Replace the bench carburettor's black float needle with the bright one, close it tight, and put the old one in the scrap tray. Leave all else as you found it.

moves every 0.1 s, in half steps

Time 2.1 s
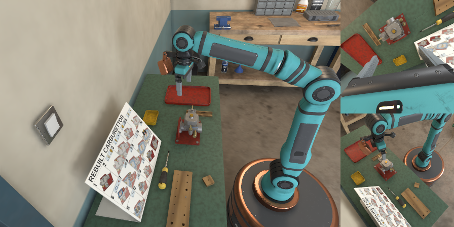C542 R513646456500600500460500409110

R502498500
R504514502498496496500
R506538503495492490500
R511576507492482481500
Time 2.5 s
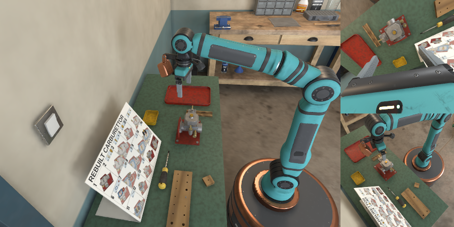C542 R513650456503600498462500407110

R515612512491474471500
R520636516490470463500
R520642518490468461500
R518618514492474467500
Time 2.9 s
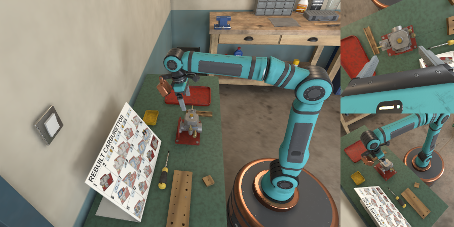C542 R516673459525597495479500402110

R515584510495480474500
R511548505497488486500
hold
R502504502500498498500
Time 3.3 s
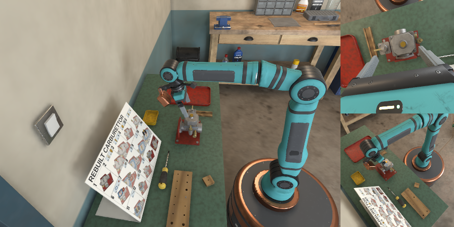C542 R517682460534594495487500401110

hold
hold
R502498500
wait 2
R504496500
hold
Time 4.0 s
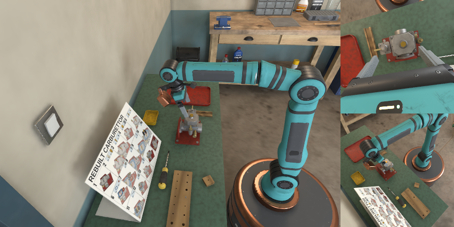C542 R517682460534594496487500401110

hold
hold
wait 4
R493500475501514508460
R480502446504530516460
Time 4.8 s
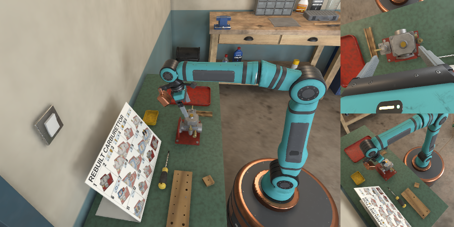C542 R517682459533594495485500401100

R464504403509552529460
R450506375514568537474
R444510353520578540500
R440512350524582540500
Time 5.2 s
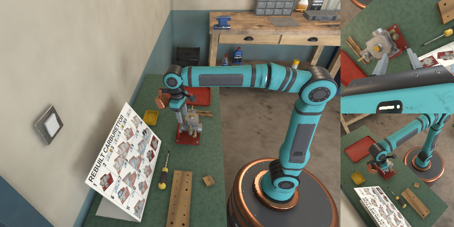C542 R511683443516598494457501410052

R440518350528584537500
R440522352532584535500
R442528351535582530500
R444534353539580524500
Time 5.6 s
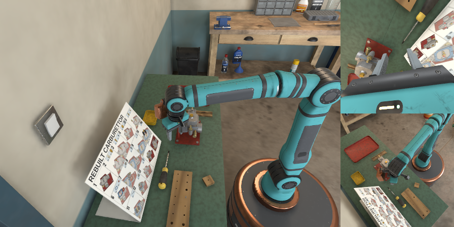C542 R499687414494599512415501448052

R444538355542580518500
R447544359542580514500
R450548367541576508500
R457554382537566504500
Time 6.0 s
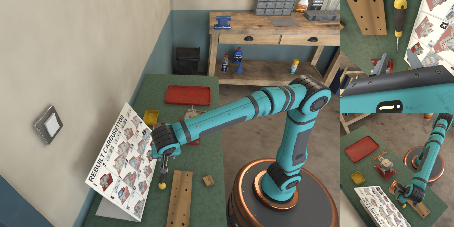C542 R490694392496593537401501487052

R471554421526546501500
R488548459514526501500
R501528490
R504512500
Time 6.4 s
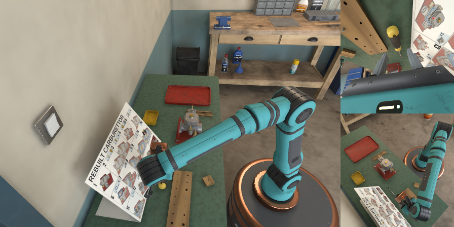C542 R485704379507586550401499515052

R502502500
hold
hold
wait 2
R502496502
